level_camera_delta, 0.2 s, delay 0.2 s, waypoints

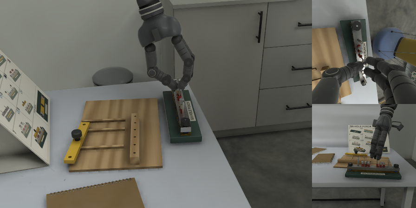R 41 452 941, 32 93 -20, 94 -34 -9, 2, tips 0 -12 176, 15 14 178, -15 10 177. Camera 553, -2 48 88, 100 3 0

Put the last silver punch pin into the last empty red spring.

R501509500500500500498t500502499i500497499m500499500
